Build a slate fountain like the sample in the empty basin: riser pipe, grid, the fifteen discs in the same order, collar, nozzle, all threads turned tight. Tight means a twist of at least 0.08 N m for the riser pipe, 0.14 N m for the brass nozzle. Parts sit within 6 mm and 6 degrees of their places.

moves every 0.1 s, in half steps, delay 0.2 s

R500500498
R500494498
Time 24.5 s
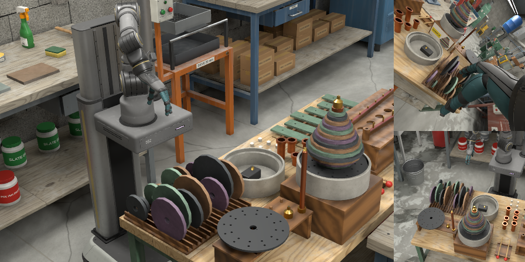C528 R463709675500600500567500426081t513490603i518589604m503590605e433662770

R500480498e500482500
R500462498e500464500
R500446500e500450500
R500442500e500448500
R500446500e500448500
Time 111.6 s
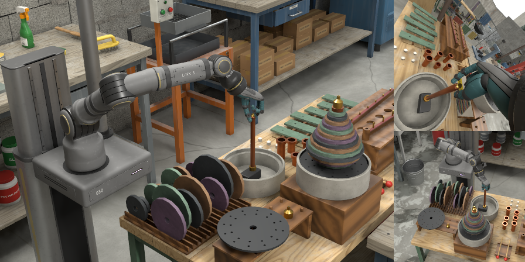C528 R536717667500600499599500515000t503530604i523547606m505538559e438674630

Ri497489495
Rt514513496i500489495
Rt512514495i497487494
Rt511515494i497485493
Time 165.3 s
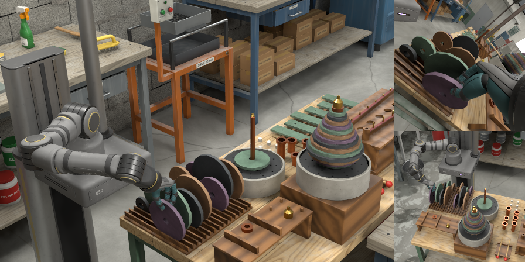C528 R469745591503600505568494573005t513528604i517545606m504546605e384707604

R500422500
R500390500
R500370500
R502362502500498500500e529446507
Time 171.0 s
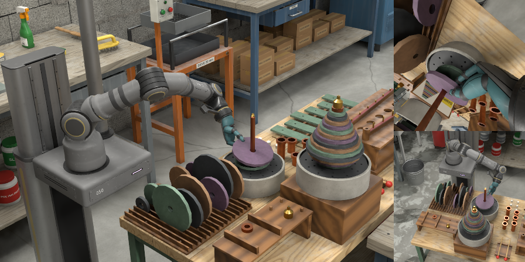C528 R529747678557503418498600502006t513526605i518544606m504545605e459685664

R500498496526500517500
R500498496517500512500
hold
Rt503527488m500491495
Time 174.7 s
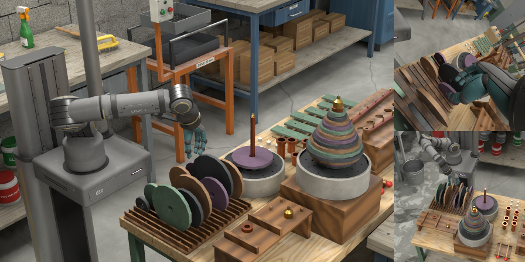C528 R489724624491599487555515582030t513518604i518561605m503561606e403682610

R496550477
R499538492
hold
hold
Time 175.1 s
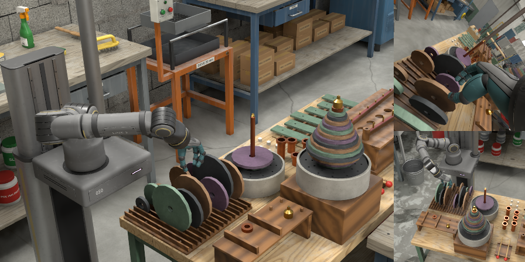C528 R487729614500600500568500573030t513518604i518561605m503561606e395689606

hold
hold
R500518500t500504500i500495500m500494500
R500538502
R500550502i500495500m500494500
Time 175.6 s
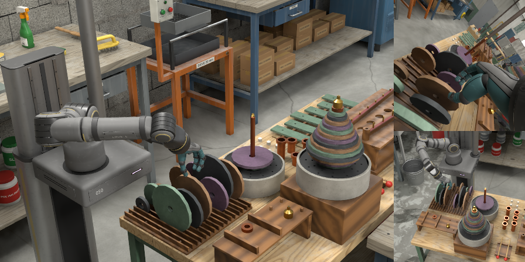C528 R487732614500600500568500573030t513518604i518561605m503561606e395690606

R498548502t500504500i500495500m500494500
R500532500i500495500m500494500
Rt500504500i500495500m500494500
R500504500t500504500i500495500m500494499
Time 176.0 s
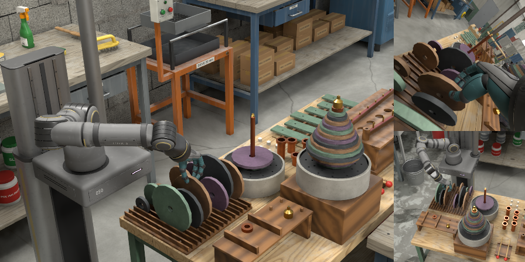C528 R487739615500600500568500573020t513522604i518555605m503554606e395692605

Rt500504500i500495500m500494499
Rt500504500i500495500m500494500
Rt500499500i500494500m501500500
Ri500494500
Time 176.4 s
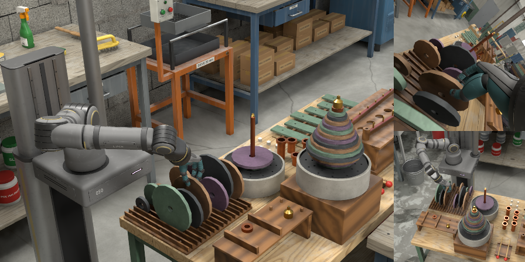C528 R487741615500600500568500573010t513526604i518549606m503547605e395693605

Rt501513496i499493497m500495497
Rt502526490i498487493m500491496
Rt504534484i498482489m500488494
Rt504532485
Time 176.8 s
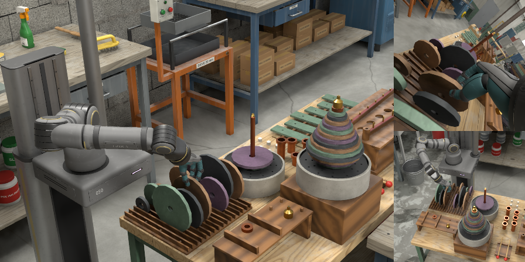C528 R487741615500600500568500573008t513525605i518545606m504546605e395693605

R500496498
R500482498
R500460498
R500428500e503482506
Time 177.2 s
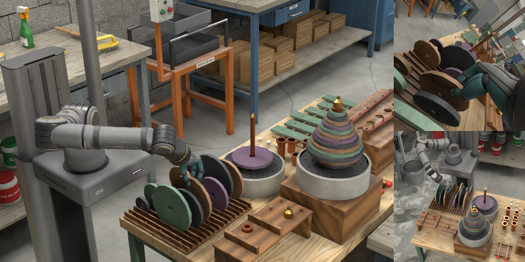C528 R487741615500600500568500573005t512527604i517545605m501545605e395693605

R500396500
R500376502
R504372504498498502500
R512394521489490509500
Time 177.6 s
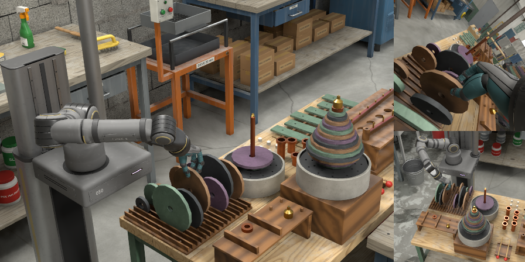C528 R487731614500600500568500573005t513528604i517545605m501544605e395690606

R524422539480480518500
R536454558469468525500t502530485m503489494
R543478569461462528500
R546490575455460528500
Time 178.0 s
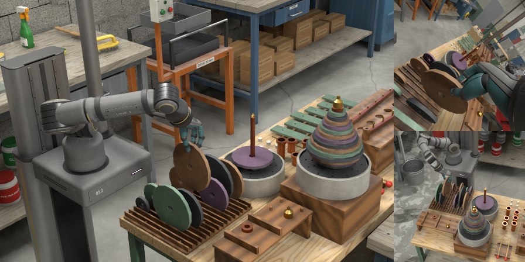C528 R489712617495600495564507577005t513528604i517545605m501544605e402681610

R544494577451458525500e604470559
R542494577449458523500
R542494577448458519500
R542494577446458515500
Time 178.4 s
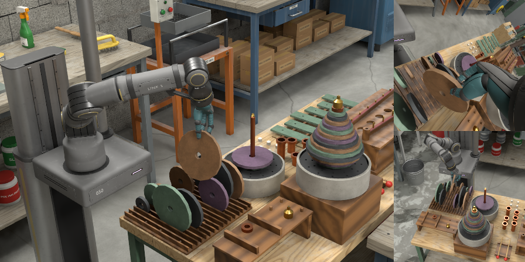C528 R497710629483593467541537584005t513528604i517546605m501544605e420674619

R540494577446458513500
R539494574445458508500
R537496574445458506500
R537496574445458502500
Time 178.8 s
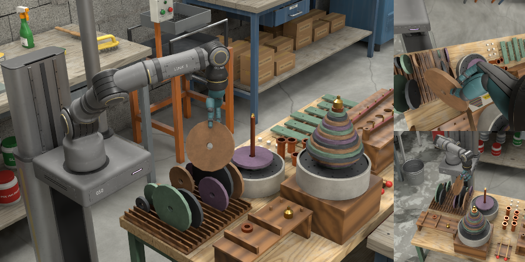C528 R504709641487576436515565574005t513527604i517546605m501544605e435671631

R537496574446458498500t501530485m503488494
R537498572444458494500
R535498570445458490500
R535498568445458486500t500531485m499489494
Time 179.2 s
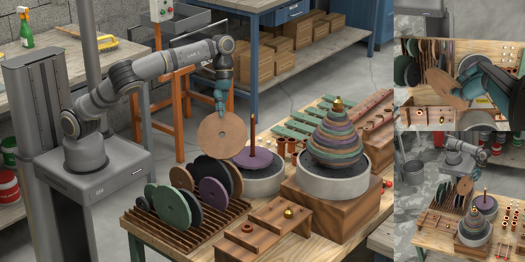C528 R512708653504551414497586551005t513527604i517546605m502544605e444670645

R535498568447458484500
R535498568448458481500
R535498566450458479500
R532498558456462477500t505530486i499483492
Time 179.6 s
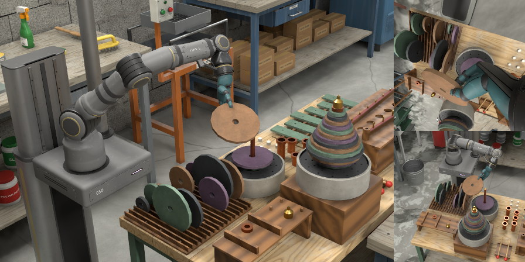C528 R519707665530520407494598519006t512527604i518545605m508546606e448670657

R527500547462468480500
R519510532473478485500t507530486i499484492m496486493
R510518519483486490500
R505516509
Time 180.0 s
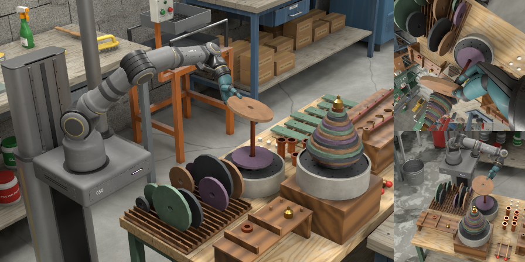C528 R526707676551490415505600491005t509528604i517544605m508547606e450671665

Rt508530485m496485492
R498502498
R498498496498500498500
Rt508531485
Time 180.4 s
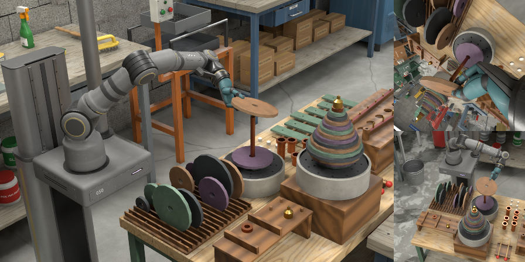C528 R528709680556482419509598485005t509528604i517544605m508547606e451672667

R498498496498500496500
R494504495501500490500
R491512493504500484500
R491516491504500480500
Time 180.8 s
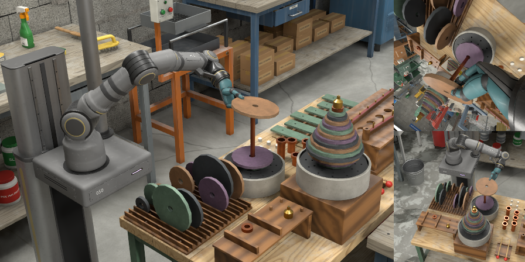C528 R528709679556482419510598485006t511527604i517545605m506547605e451672666

R491516491504500480500t508531485
R493514493
R496512496
R498512496
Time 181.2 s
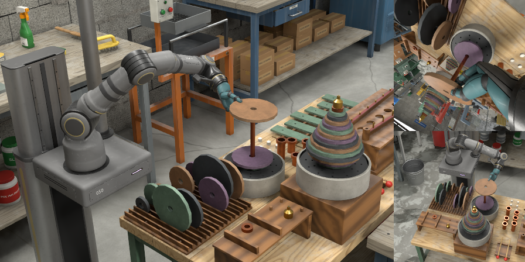C528 R527712678554479418519597487006t511527604i517545605m506547605e450672665

R498512498500500498500
R498508498
hold
hold
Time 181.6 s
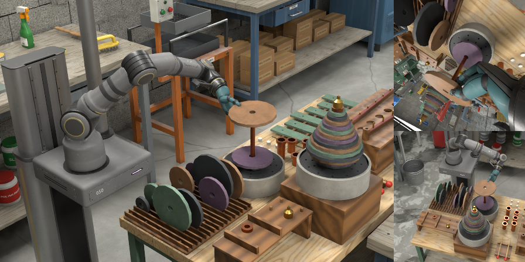C528 R526715678553478418522597488006t512527604i517545605m506546605e451672665

hold
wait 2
Rt507531485m499485492
R496496496
hold
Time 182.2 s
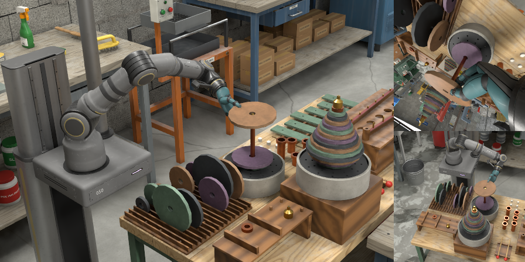C528 R526716678553478418522597489006t512527604i517545605m506546605e451672665

Rm502489494
Ri499482491m502491496
Rm501489494
Rt502531485m498486492
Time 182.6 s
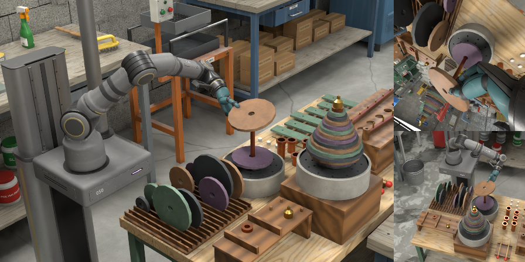C528 R526716678553478418522597489006t516527605i517545605m505545605e451672665

R498496498496500502500m500488493
R498496498493500505500
R498496498491500511500
R498496498488500517500t501531485i498483492m498486492
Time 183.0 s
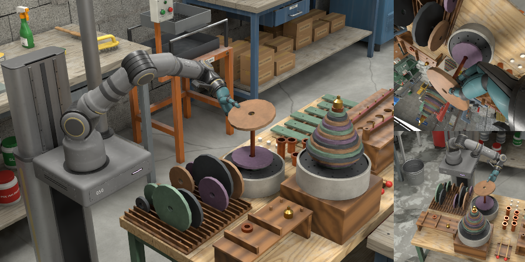C528 R526716678554478419521597488006t516527605i518545605m506545605e451672665

R498496500488500519500
R500496500488500517500
R500500500491500511500e508510501
R498508498i499482491m500488493
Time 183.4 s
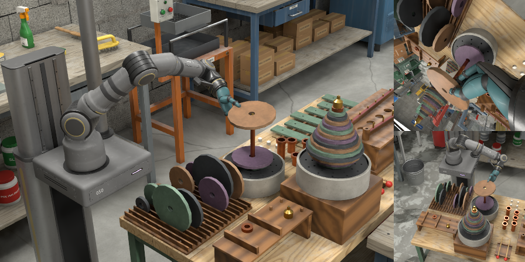C528 R526715678557479420511598482006t515527604i518546605m504545605e451673666

R498516498
R498520498
R498528498502500500500t501531485m497485491
R498540498506498503500
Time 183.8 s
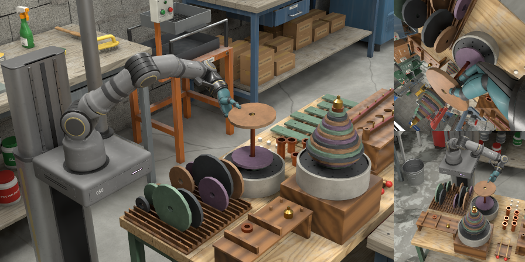C528 R527717678557479421507598480005t515527605i517545605m507545605e453674666

R498552496510498505500
R496564496511496507500i500482491m499486492
R496570496511498507500
R496572498511498509500e517530488
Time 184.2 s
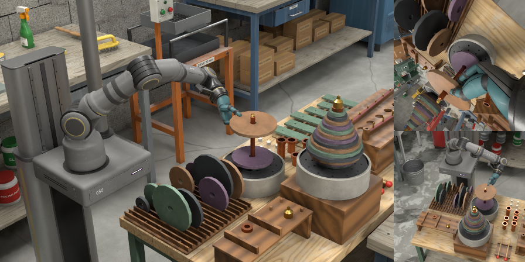C528 R526725678558484421505599484006t513527604i516546605m505545605e454676666

R498570498511498509500
R498562498513496509500i499483492m500486493
R498546498517498510500
R498526498521498514500
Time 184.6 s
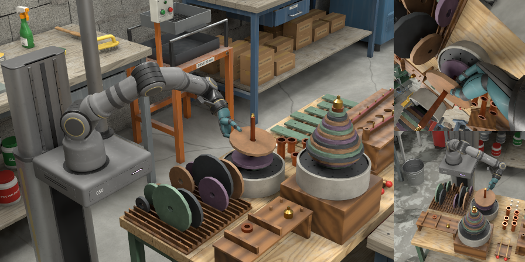C528 R526739678560494420499600491006t513527604i518545605m504546605e457681664

R498510498526500519500i500481491m502488494
R498502498530500521500
R498500498530500521500m501487493
R500500498524500517500i499484492m497483490
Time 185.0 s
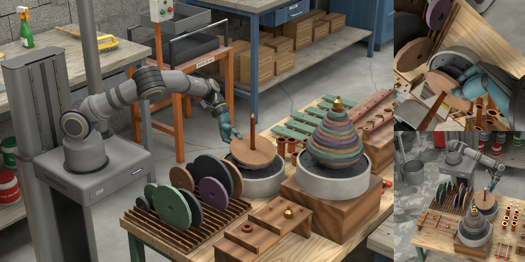C528 R526744678561510421489599505005t513528604i517545605m506545605e458682661

R500498498515500512500m498484490
R500498498508500505500t504529486i499482491m502488493
Ri500481490
Ri500480490m501486492
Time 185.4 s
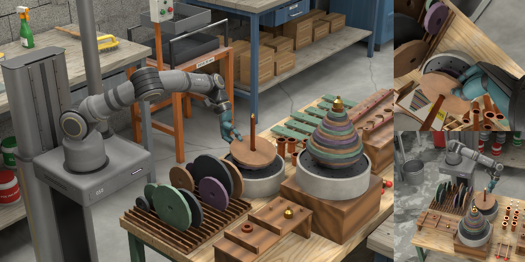C528 R526745678559526424480596518005t513529604i516546605m503546606e457682656

hold
Ri499481491
R498500498502500502500t501515495i499490496m503493496
R498498498t500501500i499500500m502500500
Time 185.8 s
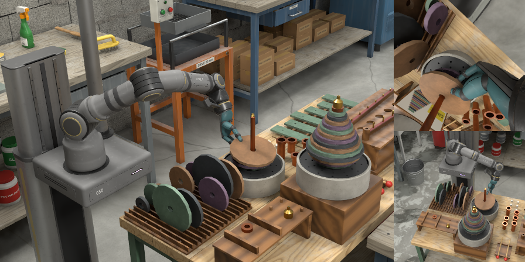C528 R526745678559527424480596519005t513529604i518546606m500546606e456681656

R498496498t500499500i500501500m502501500
R498494500t500498500i500501500m501501500
R498494500t500498499i501501499m501501499
R496494500t500497500i500501499m500501499
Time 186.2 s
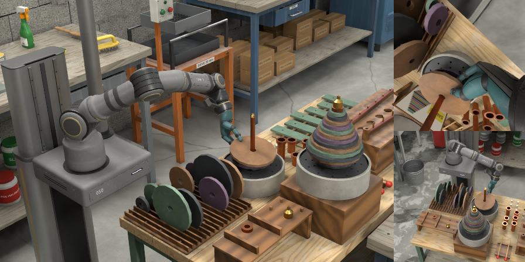C528 R526745678559528424479596519009t513528604i517550606m502549607e456682656

R493492505t500492500i500508499m500510499
R486492515t500490500i500512498m501512498e500500502
R482490522t500493500i500511498m501512497e501500506
R477490528
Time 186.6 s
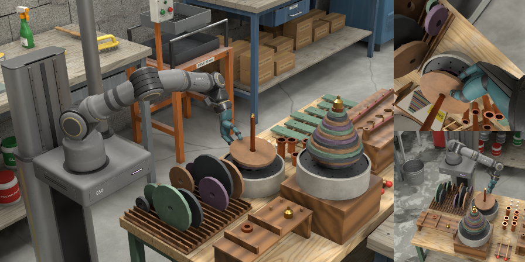C528 R526745678559528424479596519021t513523604i517557606m502556606e456681656

R477488528m501503498
R477484528500504500500t500500501i501498500m501499500
R479474524502512502500i500496501m500496501
R484458522506524503500i500496501m499495501
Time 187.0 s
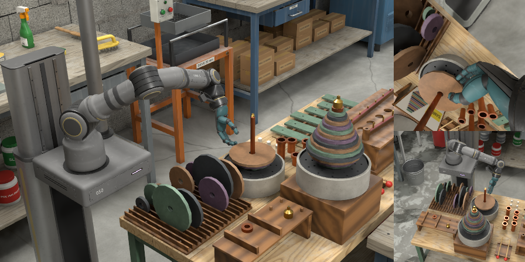C528 R522743683559528424479596519035t513518604i517565604m504566603e456681657

R487450509515534508500m499496501
R489456489527542513500
R489466469537548516500
R490474457543550516500e498508458
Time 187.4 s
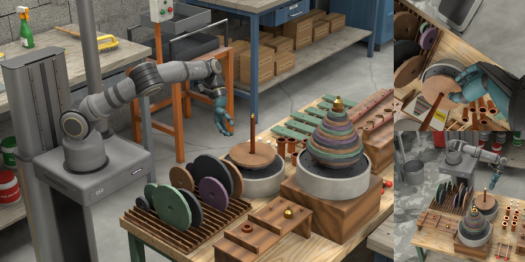C528 R519736687546534418480594527031t513518605i518561605m503561605e456680661

R491478453547550513500e494508445
R491478451547550509500e488506438
R491478449550550505500
R490478445548552503500
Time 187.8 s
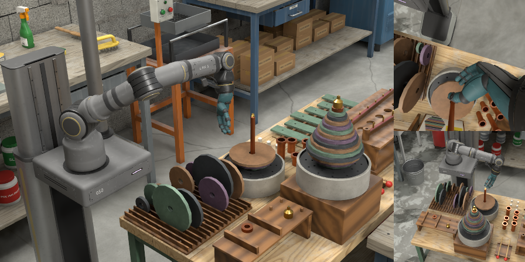C528 R516733680517558421484581556030t513518605i518561605m503561605e455680654

R486478440548552499500
R485476436549552497500
R481474430549550491500
R478472421547550489500e425500406
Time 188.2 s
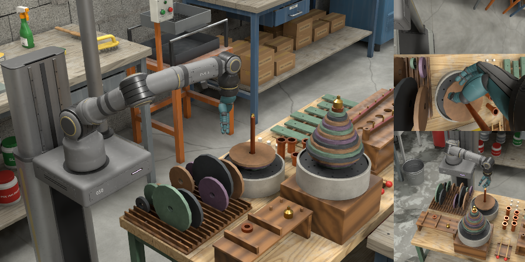C528 R514730671494579439505561579030t513518605i518561605m503561605e451680642

R475470413546550485500
R470468404546550483500
R468466400542550478500
R466466398541550476500
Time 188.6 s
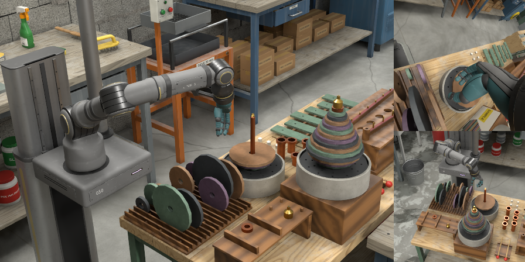C528 R510725659487594468534535587030t513518605i518561605m503561605e438679626

R467480406535544477500e390524440
R472506421528536481500
R481530446520526486500
R489546471
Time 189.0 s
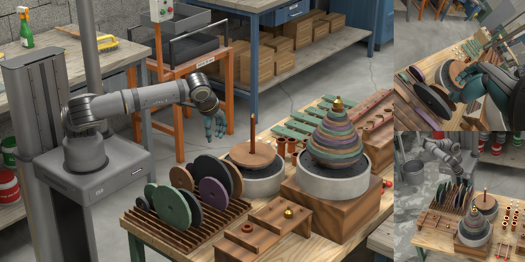C528 R504721643495600494561508579030t513518605i518561605m503561605e418681613

R495542489504506496500
R498526496
R500510498
hold
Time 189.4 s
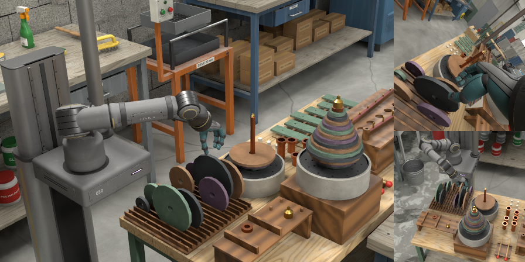C528 R503728638500600501568500573030t513518605i518561605m503561605e410686608

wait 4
R500500500
hold
hold
R500520500t500505500i500496500m500495500
R500538500
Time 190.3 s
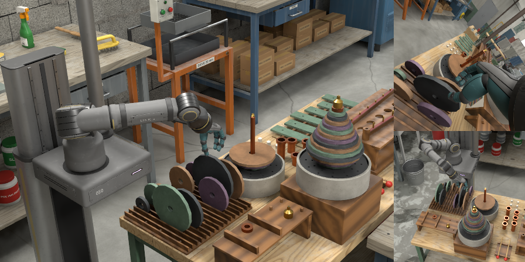C528 R503729638500600501568500573030t513518605i518561605m503561605e410686608

R500550500t500506500i500496500m500495500
R500548500t500505500i500496500m500495500
R500532500t500505500i500496500m500495500
R500516500t500505500i500496500m500495500
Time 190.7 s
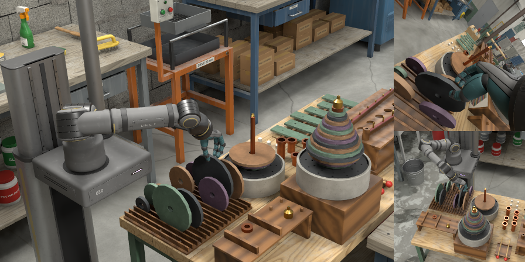C528 R503735638500600501568500573021t513523605i518557605m503556605e410688607

Rt500505500i500496500m500495500
Rt500506500i500496500m500495500
Rt500504500i500496500m500495500
Rt500500499i500495500m500500499
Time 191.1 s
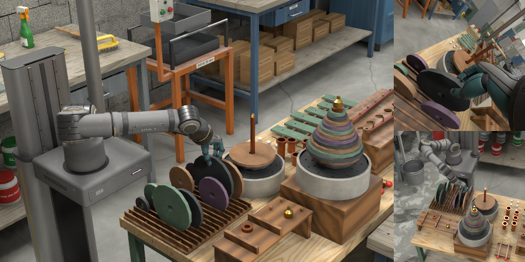C528 R503738638500600501568500573010t513528605i518552605m503550605e410689607

Rt500500499i500495500
Rt500505499i500499500m500498499
Rt502519494i500493497m501493498
Rt503531487i499486493m501489496
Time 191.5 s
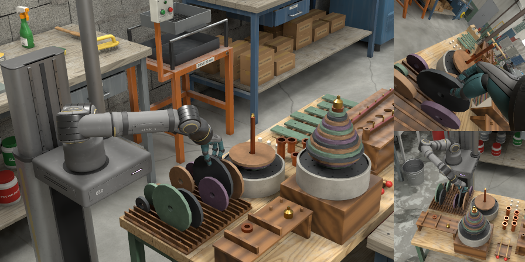C528 R503738638500600501568500573009t513527605i518548606m503549605e410689607

Rt505536480i499479489m501487494
R500496500m501486493
R500480498t505534481
R500460498
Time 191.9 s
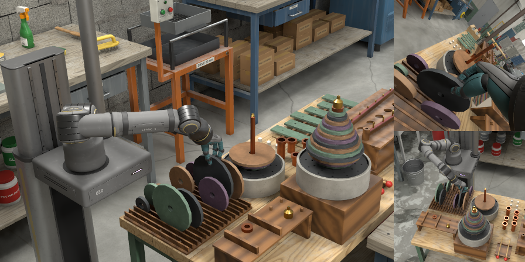C528 R503738638500600501568500573005t513531605i517548605m504549605e410689607

R500426500e499482508
R498394500e503474512
R498372500
R500368500498498502500
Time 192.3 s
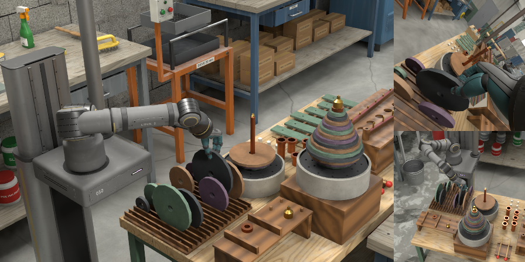C528 R503731638500600501568500573005t513531605i517548605m508548605e410688607

R503384506491490507500m496485492
R508406517482482514500
R515442528471472523500
R519472534463464526500
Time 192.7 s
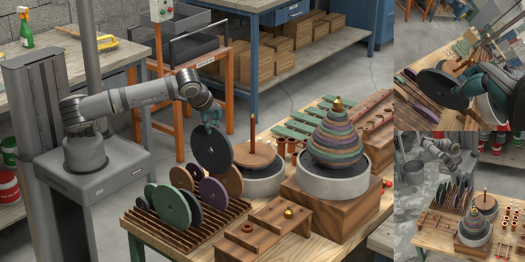C528 R503710638497600498566503575005t513531605i517547605m508548605e412681611

R518490536455460528500
R518498538451458527500
R516498538449458525500
R516500538448458521500
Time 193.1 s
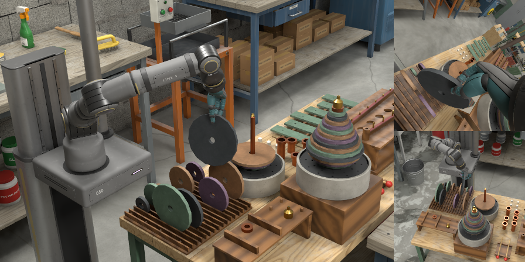C528 R506705643485595474546530583005t513530605i517547605m508548605e427675621

R514500538446458517500t506535480i499481490m497484491
R514502538446458513500
R514502542445458510500
R516502544443458506500i498481490m501488494
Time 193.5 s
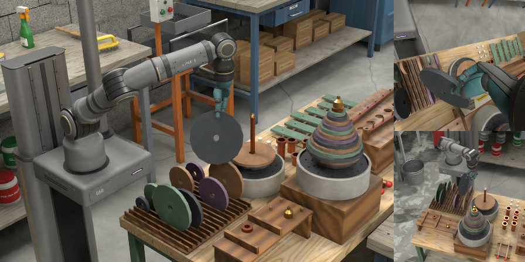C528 R509705649485580442519560577005t513530605i518548605m504548605e440673635

R517502546443458502500m502490495
R519502548444456500500e513484566
R521504552444456496500e507482567
R522502557445458492500t502534481i499479489e505484565
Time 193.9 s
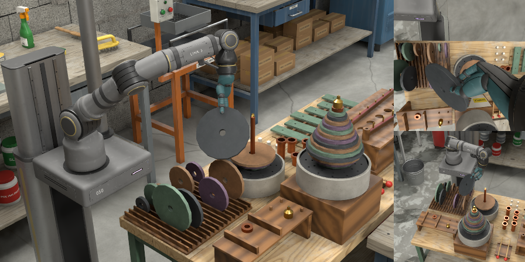C528 R513706655501555417500583555004t516531605i517549605m503547605e446672646

R524504559445458488500
R528504561445458484500
R530504563446458480500t501534481i499479490m501489494
R530504563448458479500
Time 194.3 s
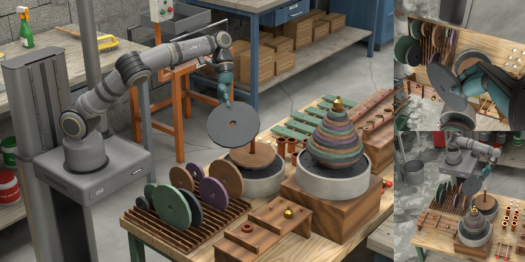C528 R519706665525525407493597524004t516531605i518549605m503547605e447669657

R528504559454462477500t500533481
R525506549462466480500
R517514534474476483500
R510520519483484490500
